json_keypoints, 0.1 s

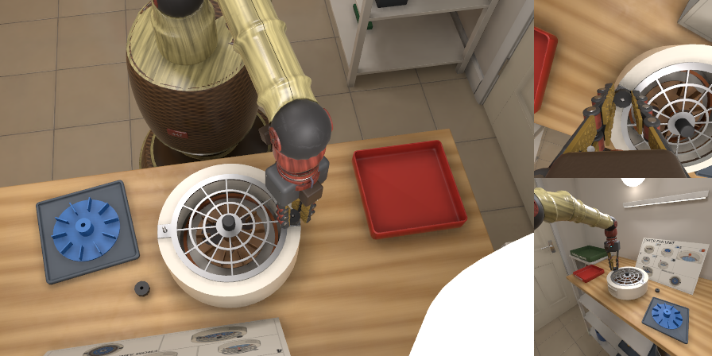R 537 399 118, 1 0 -100, 77 -64 0, 24. Camera 942 459 1025, -45 -12 -88, -25 97 0
{"arm": {"points": [536.8, 398.8, 237.9, 520.3, 413.2, 117.8, 554.5, 384.8, 117.9]}}

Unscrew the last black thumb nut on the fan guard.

{"arm": {"points": [535.2, 398.9, 237.9, 517.3, 402.6, 117.8, 553.8, 396.0, 117.9]}}
